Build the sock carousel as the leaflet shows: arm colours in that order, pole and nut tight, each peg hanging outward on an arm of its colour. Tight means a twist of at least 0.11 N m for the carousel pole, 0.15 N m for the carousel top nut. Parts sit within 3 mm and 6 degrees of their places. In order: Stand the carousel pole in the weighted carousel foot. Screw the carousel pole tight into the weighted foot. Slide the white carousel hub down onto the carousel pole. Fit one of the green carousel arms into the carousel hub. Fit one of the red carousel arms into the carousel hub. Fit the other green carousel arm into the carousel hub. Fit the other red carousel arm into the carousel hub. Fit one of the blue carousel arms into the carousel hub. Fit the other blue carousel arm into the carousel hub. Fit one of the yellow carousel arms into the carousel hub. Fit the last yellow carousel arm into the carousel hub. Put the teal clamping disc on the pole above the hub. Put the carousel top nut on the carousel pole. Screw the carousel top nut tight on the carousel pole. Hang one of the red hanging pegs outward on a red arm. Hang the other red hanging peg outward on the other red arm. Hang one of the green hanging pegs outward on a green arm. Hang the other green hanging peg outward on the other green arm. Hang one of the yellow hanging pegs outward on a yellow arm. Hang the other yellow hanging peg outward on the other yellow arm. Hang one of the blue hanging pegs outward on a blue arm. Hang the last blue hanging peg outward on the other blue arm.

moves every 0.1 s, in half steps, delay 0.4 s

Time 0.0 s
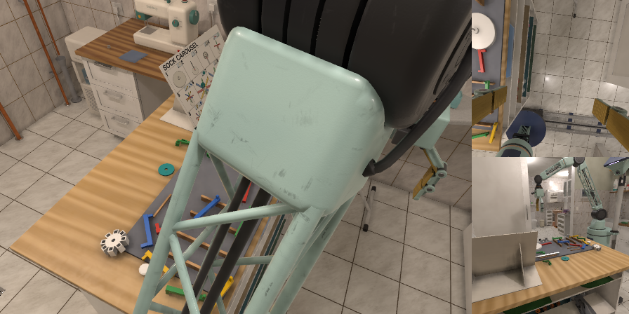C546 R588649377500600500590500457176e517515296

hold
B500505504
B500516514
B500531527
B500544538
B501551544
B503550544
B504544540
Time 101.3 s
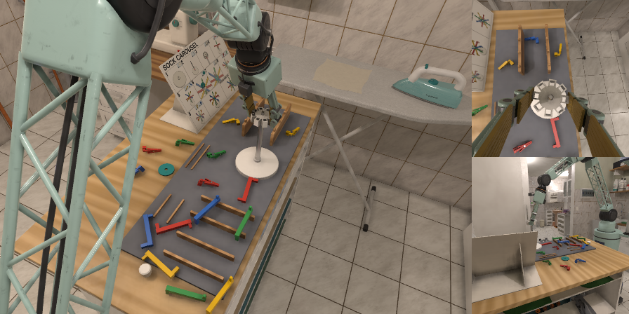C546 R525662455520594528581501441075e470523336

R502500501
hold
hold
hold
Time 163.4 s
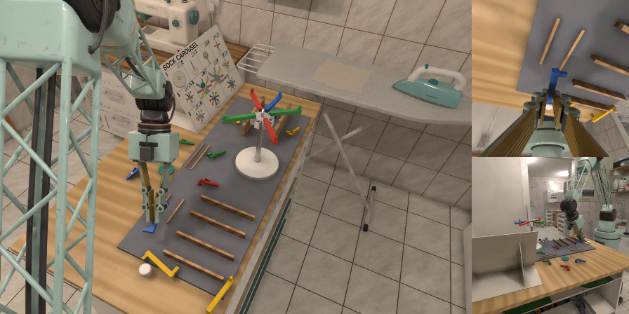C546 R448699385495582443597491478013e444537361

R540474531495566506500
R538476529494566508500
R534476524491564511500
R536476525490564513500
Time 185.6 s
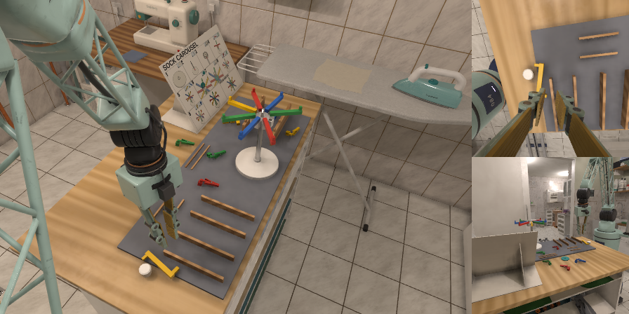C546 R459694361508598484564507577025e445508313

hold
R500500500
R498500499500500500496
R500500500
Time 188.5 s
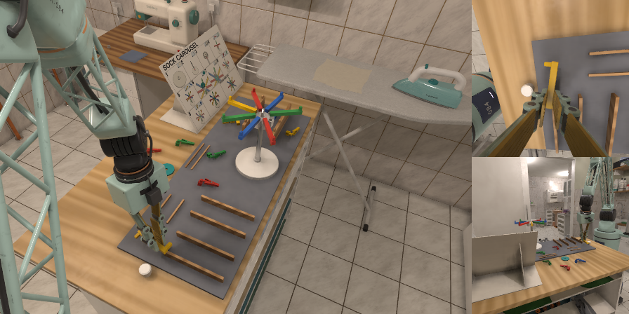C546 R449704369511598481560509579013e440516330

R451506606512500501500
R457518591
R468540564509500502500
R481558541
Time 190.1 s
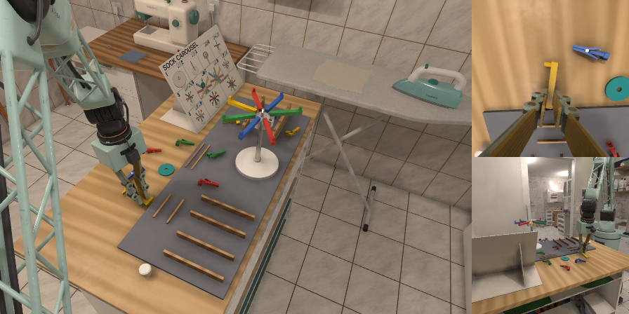C546 R428714412512599490559501581013e425533355

hold
hold
hold
R500500500500500500515
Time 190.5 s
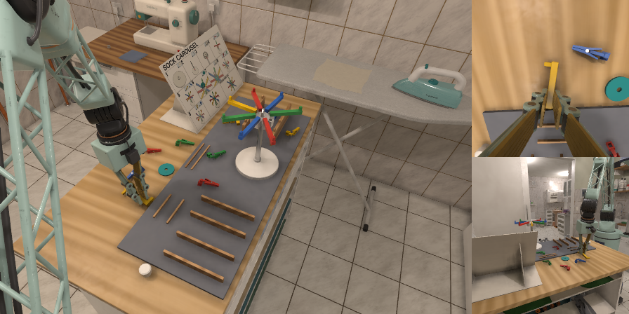C546 R428714412512599490559501581013e425533356

R500500500500500500512
hold
hold
hold
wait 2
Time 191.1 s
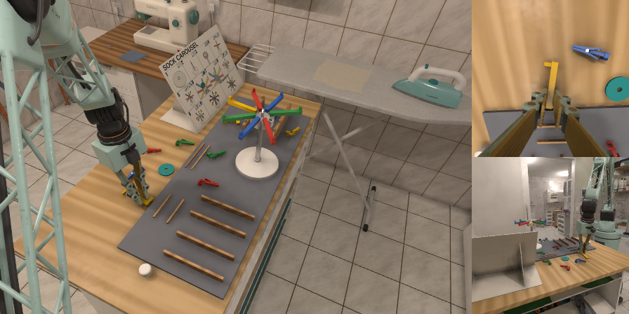C546 R428715412512599490559501581019e425533356

hold
R494470505495500496504
R484444511489498491500
R478450516479498481500
R477480517470498470500
R475498519467496461500
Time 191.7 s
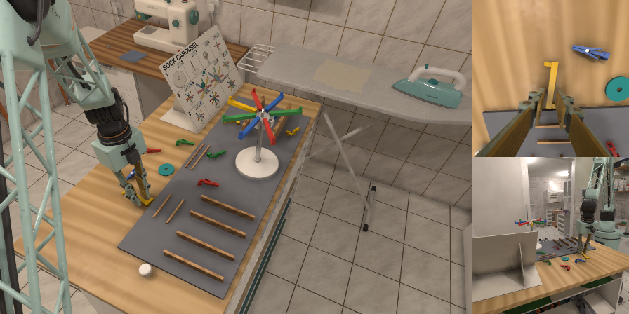C546 R428715412512599490559501581025e425533356

R477502517466496456500
R478506518468498453500
R477508517472498451500
R489514507479498458500
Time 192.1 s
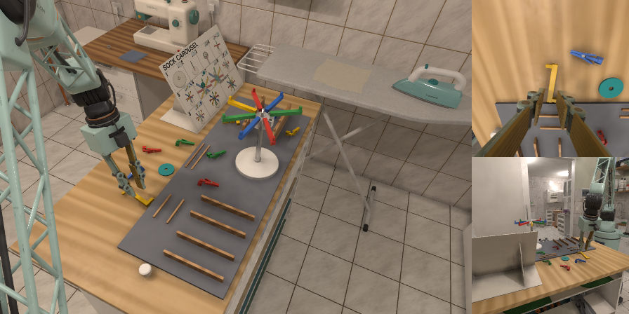C546 R424705415524594478558504581029e418536358

R506526495486498469500
R516522489493498482500
R508512493
R502500497500500497500
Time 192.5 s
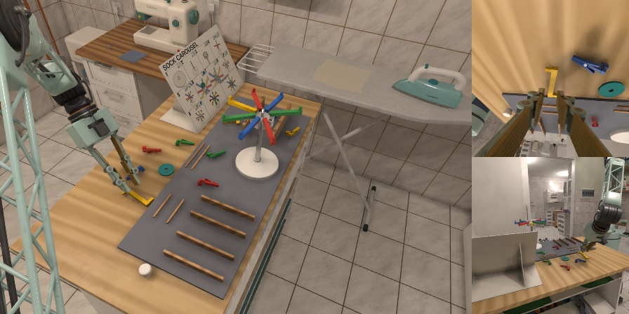C546 R420706418548578461559505581029e400557375

hold
hold
R509510495
R521524486
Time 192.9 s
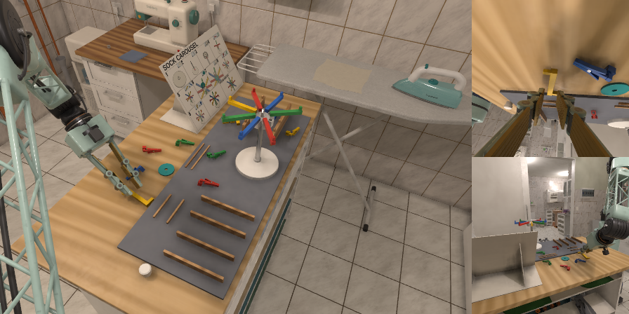C546 R420709418561565455559501581029e394567381

R526528482
R522524482
R513514490499500502500
R506506495
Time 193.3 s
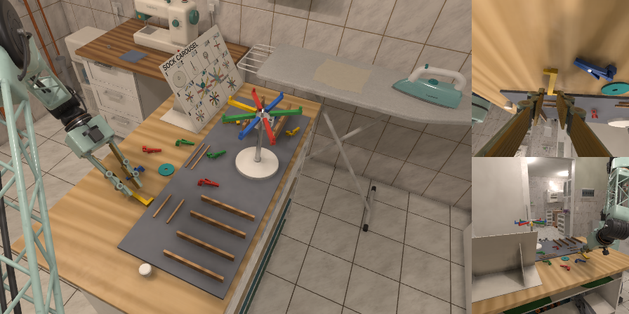C546 R421710417562564455559500581029e394567381

R501500498500500500500
hold
R499500502500500500471
hold
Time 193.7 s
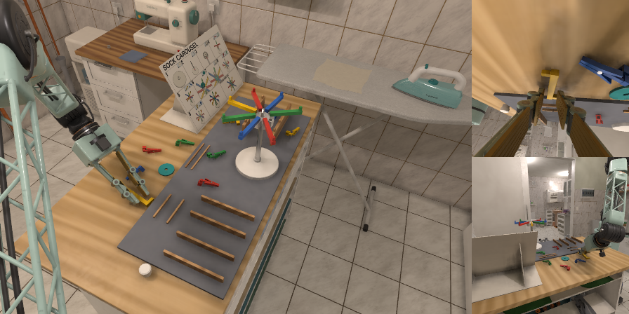C546 R426715414562564454559501581029e396568383

hold
hold
hold
hold
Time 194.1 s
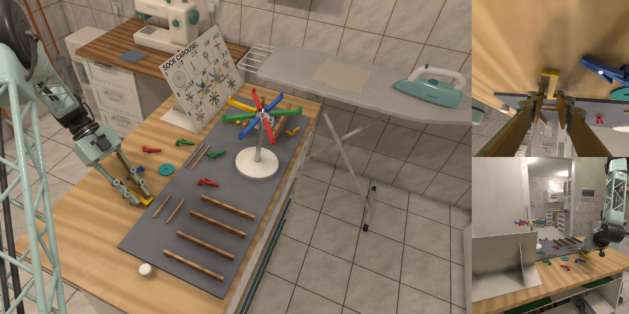C546 R426715414562564454559501581029e396568383

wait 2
R512464501501506506500
R526430505501516511500
R548426510504530521500
R565442517504540528500
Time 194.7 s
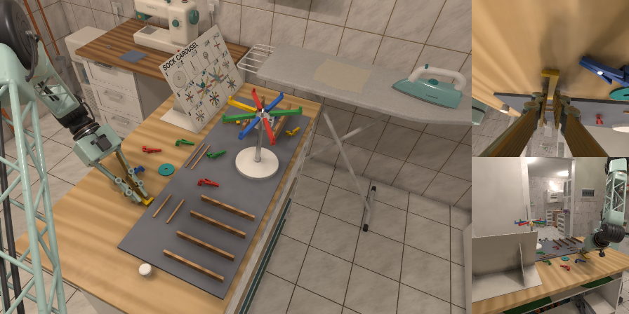C546 R426715414562564454559501581013e396568383

R573448521503544532500
R571444522507544533500
R570442521510542536500
R569438518513538535500
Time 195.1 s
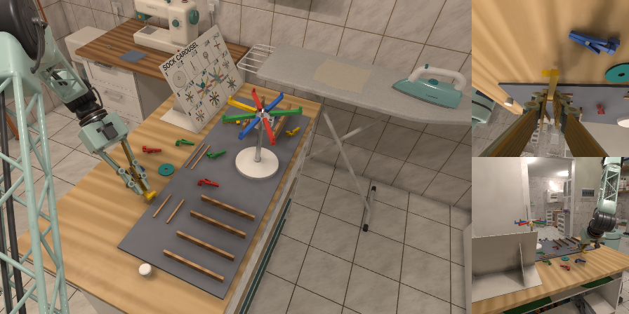C546 R431704415552570450567504575013e407559379

R569438518515538537500
R567436519516538538500
R567434519519536537500
R563432516521536539500
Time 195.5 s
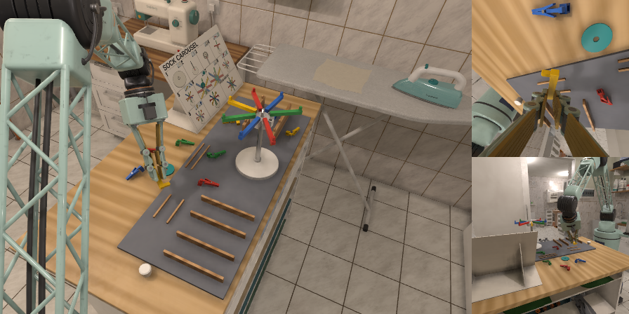C546 R446692419516581443584520551013e435551375

R563432513523536538500
R563434513525536540500
R561434512527536541500
R560438514528538542500
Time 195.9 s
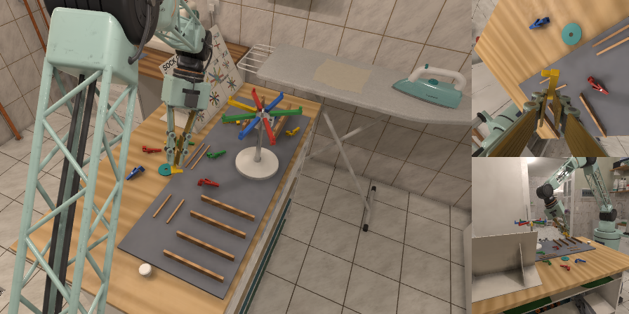C546 R459680423483586452587536533013e459542365

R560442514528540542500
R563446516530542543500
R571448519530544543500
R580450521530548543500
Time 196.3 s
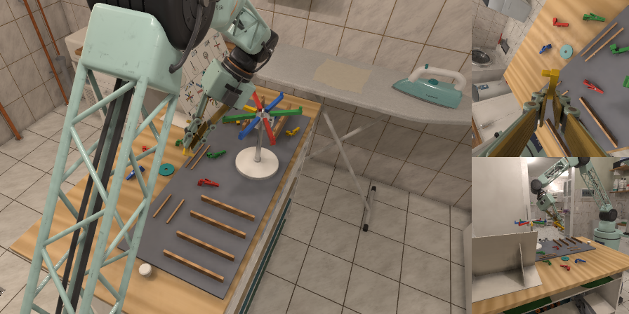C546 R474664427445581480579558518013e479535351

R586454523530550543500
R594458525530552543500
R604466525528554539500
R611476523526556538500
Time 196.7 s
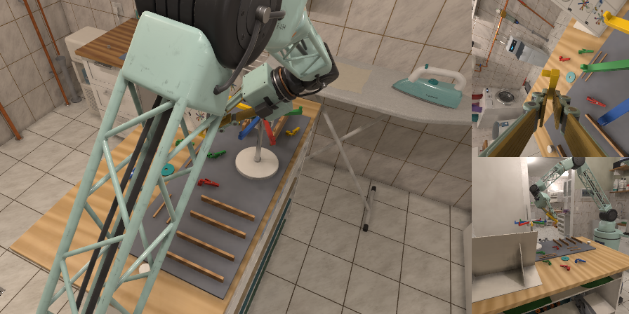C546 R488651430423561515563577511013e496533338

R611486520523558538500
R609502519521560539500
R597520515515558537500
R573544513506556535500
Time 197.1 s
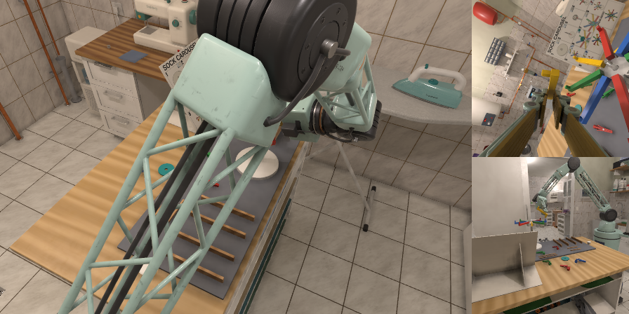C546 R508642436422530555541591509013e512536329

R543562513500548533500
R514572508497534523500
R498562506495518514500
R492534504495506506500
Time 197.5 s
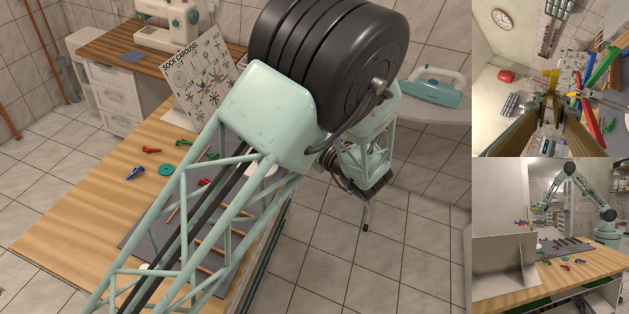C546 R532641440447502585519598510013e524542326

R496510502
R498502499
hold
R500500500497500500500
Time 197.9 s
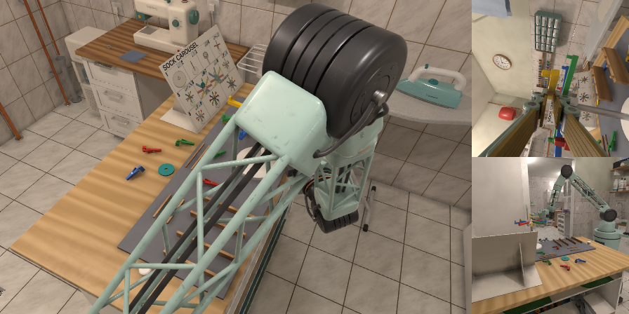C546 R538653441470494595504600507013e528550332

R500500500494500501500
R498500499492500504500
R500502500489500504500
R500502500490500503500
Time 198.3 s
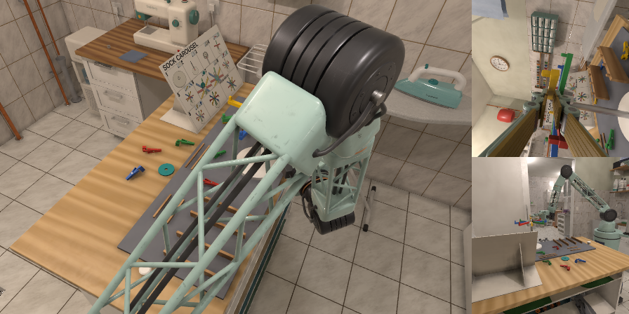C546 R537656442472496596502600505013e528550333

R500506500
R500508500
R500510500
R500512500
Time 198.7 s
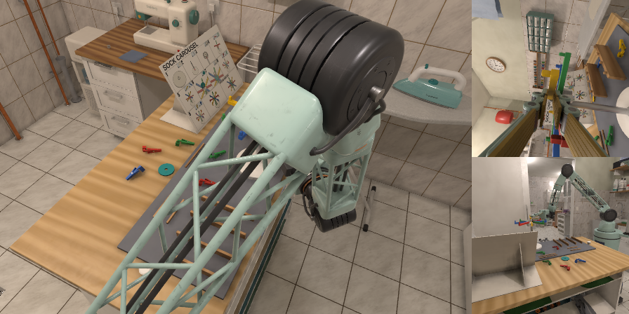C546 R537656442472500596500600500013e526547331

R500512500
R500512500
R498510499
R500510500
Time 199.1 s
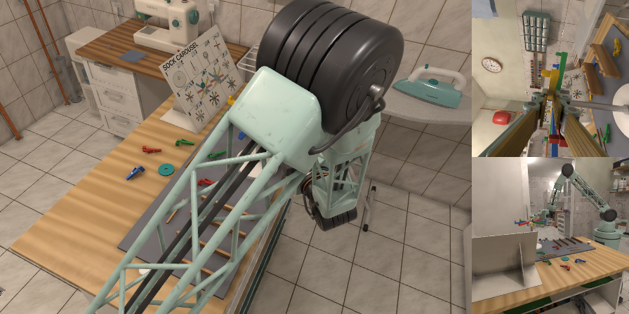C546 R537658442472502596500600498013e526547331

R500510500
R500510500
R500510500
R500508500
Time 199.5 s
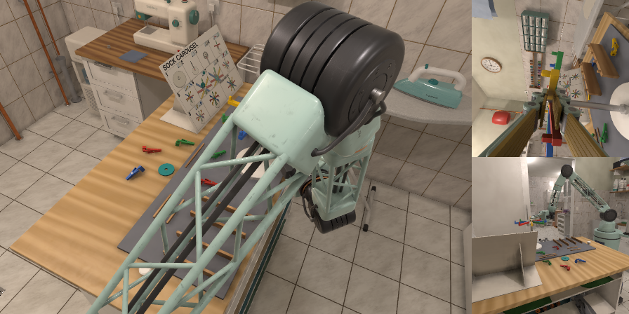C546 R537660442472502596500600498013e527549332

hold
hold
R500500500500500500500
hold
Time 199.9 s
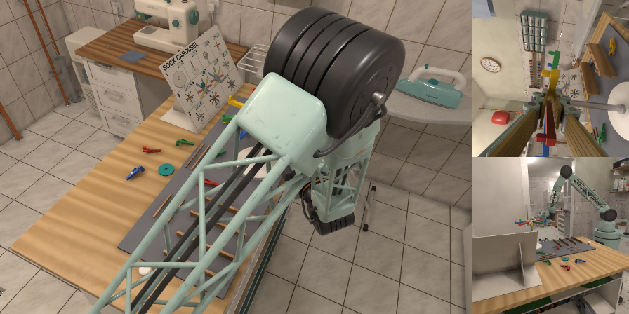C546 R537662442472502596500600498013e529551333

hold
hold
R500500500500500500514
R500500500500500500512
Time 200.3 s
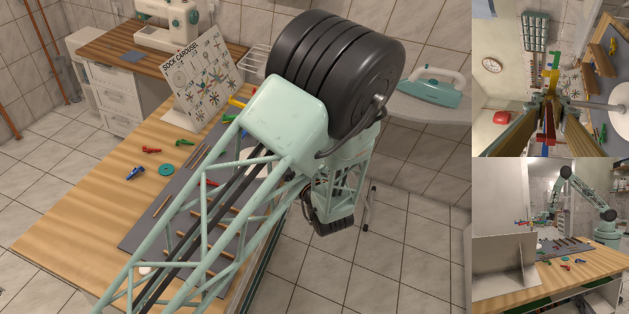C546 R537662442472501596499600499013e529551334

hold
hold
hold
hold
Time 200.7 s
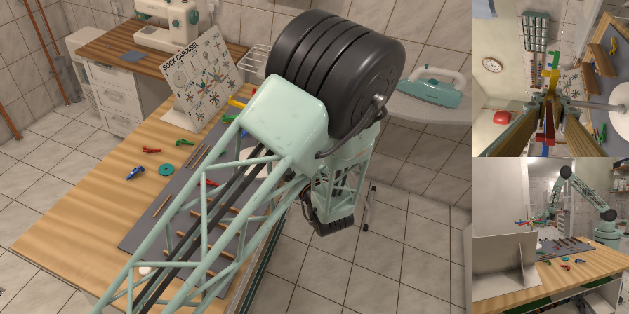C546 R537662442472501596499600499015e529551334

R507498452490498500540
R511496407483494499540
R499484390473492502540
R481488407462488503540
R454482416453482502528
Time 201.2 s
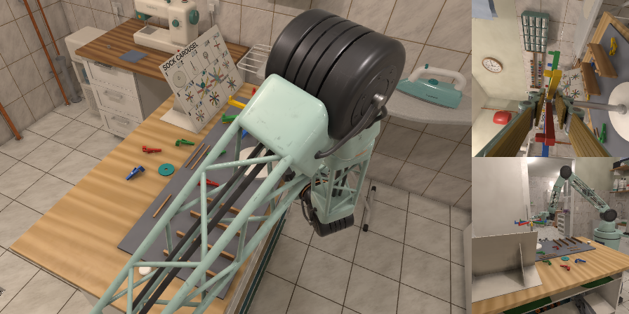C546 R537662442472501596499600499025e529551334

R430490431446476501500
R407496451442472500500
R390508476440472499500
R383518498442472496500
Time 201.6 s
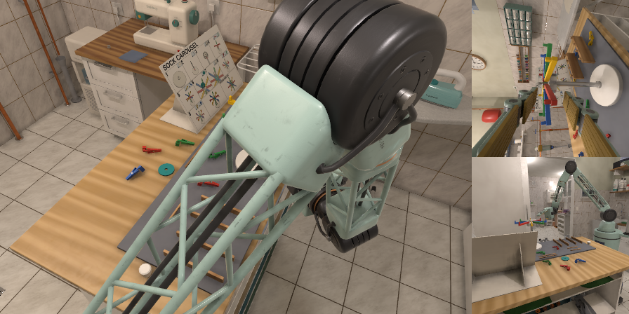C546 R535660419466521592498597477065e525538316

R391528517448476492500
R402534523452480490500
R410538529457484487500
R419540536464488485500
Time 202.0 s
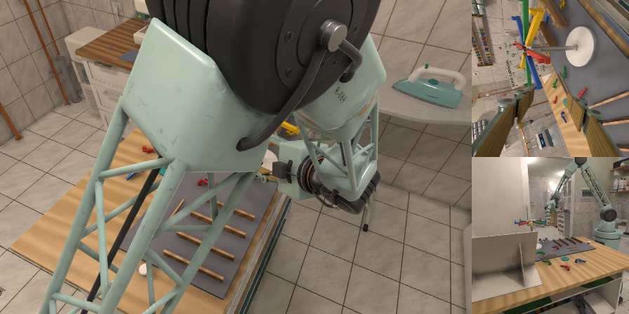C546 R514660410451553569504581441075e504521307

R423542537468492483500
R428548541469496481500
R430548545473500476500
R431548550477504474500
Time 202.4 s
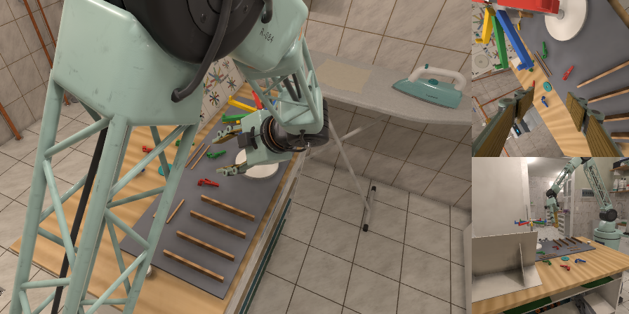C546 R493668415449576541519556419075e488518316

R428550553480504474500
R428550553482506474500
R422552556485506473500
R416552554488506473500
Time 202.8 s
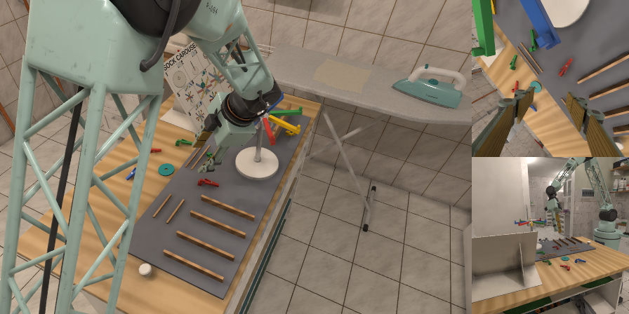C546 R478679425461590520528533410075e475521329

R414554552490508474500
R413554547490508474500
R423556537492506478500
R446562524497504485500
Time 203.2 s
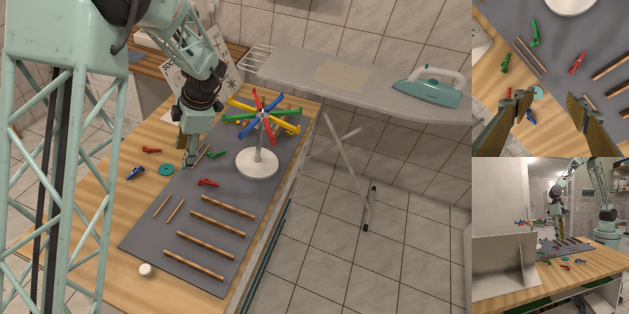C546 R461690437479598508529514405075e461526344

R471554511499502492500
R489528501
hold
R501496498
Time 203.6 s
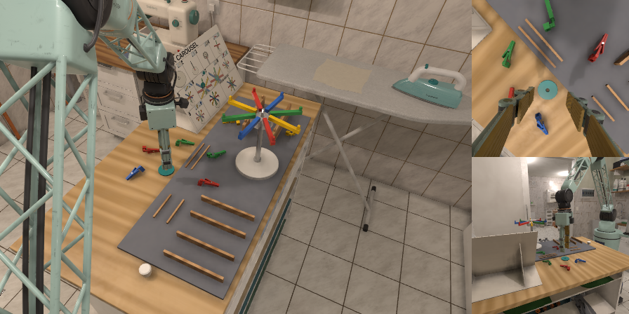C546 R445700446496600500526501403075e444535359

hold
R501510498
R502530497
R501544498
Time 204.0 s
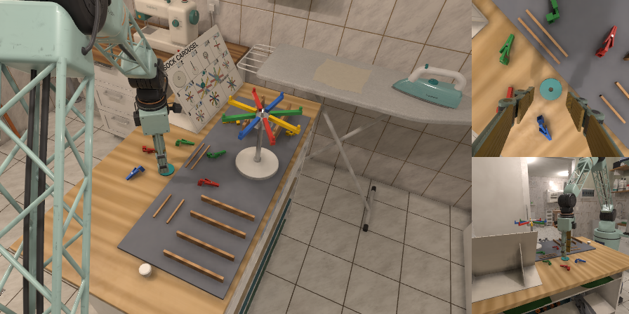C546 R441707447500600499525499403075e440540364

R500540497
R500526500501500498500
R500512500
hold
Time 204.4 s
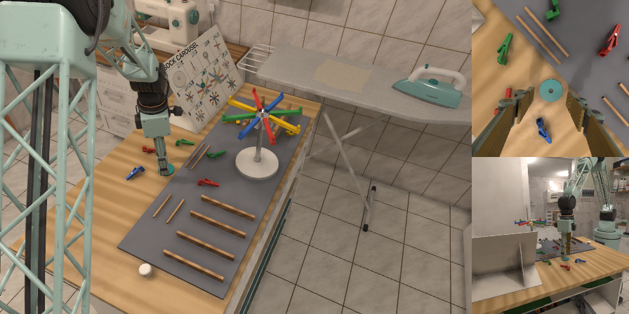C546 R442711447499600499525500403075e440540365

hold
hold
R500500500500500500460
R500500500500500500460
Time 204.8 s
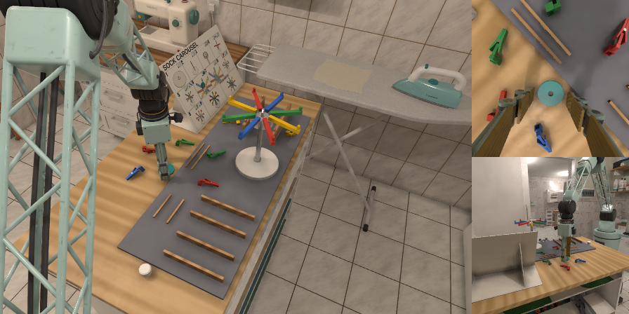C546 R442716447500600500525500403075e440544369

R500500500500500500460
R500500500500500500460
R500500500500500500460
R500500500500500500490
R500500500500500500490
